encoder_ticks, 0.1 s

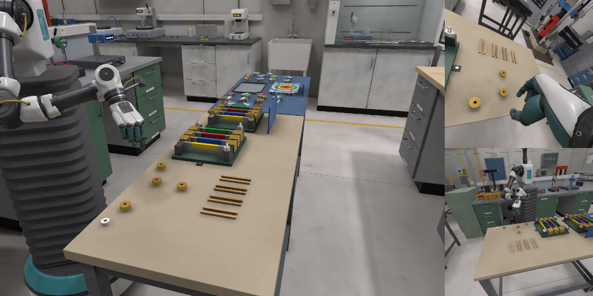R joints -5 39 111 2 -89 72, 383 -475 975, 2 -3 -100, 48 -88 4, 18, tips 15 24 124, 15 70 126, 6 44 74, -10 40 66, -22 39 59. Torso joints 459. Base. Camera 442 -1401 1381, 20 88 -43, 97 -23 -1
1986,2493,3316,2076,1032,2864,18,15,24,124,15,70,126,6,44,74,-10,40,66,-22,39,59,459,0,0,2048

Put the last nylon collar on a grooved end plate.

1985,2494,3316,2076,1032,2865,17,16,23,124,15,70,125,6,43,73,-10,40,65,-21,39,59,459,-1,2,2045
